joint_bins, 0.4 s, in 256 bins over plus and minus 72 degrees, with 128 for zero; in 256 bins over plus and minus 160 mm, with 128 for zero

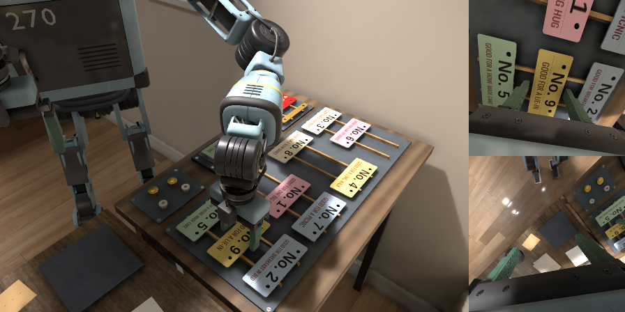R joints 98 27 -82 106 -95 96 -101, 425 -80 254, 0 0 -100, 0 100 0, 110. L joints 67 33 -67 71 61 -81 -26, 534 262 22, 0 0 -100, 87 50 0, 68. Torso joints 488. Base. Camera 976 110 627, -73 24 -64, 32 95 -2

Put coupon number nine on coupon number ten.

128 128 128 128 128 128 128 255 128 128 128 127 128 129 128 119 128 128 128 128
